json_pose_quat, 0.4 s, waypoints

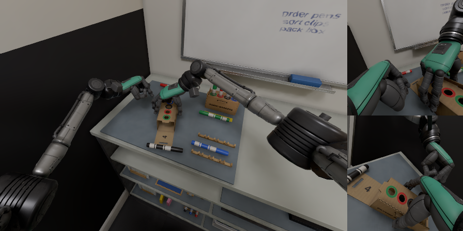R 615 3 61, 0 6 -100, 15 99 6, 88, tips 15 -4 124, 23 98 127, 6 99 125, -9 40 66, -21 39 60. L 677 74 103, 12 -62 -78, -81 39 -44, 0, tips 21 -44 80, 18 -48 125, 6 -43 75, -10 -40 66, -23 -39 59. Base. Head -2 36. Camera 146 -3 490, 72 -3 -69, -3 -100 0
{"right": {"position": [0.615, 0.003, 0.061], "rotation": [0.001, -0.075, -0.997, -0.030], "gripper": 0.088, "thumb": [0.015, -0.004, 0.124], "index": [0.023, 0.098, 0.127], "middle": [0.006, 0.099, 0.125], "ring": [-0.009, 0.040, 0.066], "little": [-0.021, 0.039, 0.060]}, "left": {"position": [0.677, 0.074, 0.103], "rotation": [0.100, 0.451, -0.828, 0.319], "gripper": 0.000, "thumb": [0.021, -0.044, 0.080], "index": [0.018, -0.048, 0.125], "middle": [0.006, -0.043, 0.075], "ring": [-0.010, -0.040, 0.066], "little": [-0.023, -0.039, 0.059]}, "base": [0.000, 0.000, 0.000], "head": [-0.035, 0.632]}

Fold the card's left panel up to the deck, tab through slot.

{"right": {"gripper": 0.076, "thumb": [0.015, 0.004, 0.124], "index": [0.024, 0.096, 0.125], "middle": [0.006, 0.090, 0.125], "ring": [-0.010, 0.040, 0.066]}, "left": {"thumb": [0.022, -0.044, 0.080], "index": [0.018, -0.049, 0.125], "middle": [0.007, -0.043, 0.074]}}
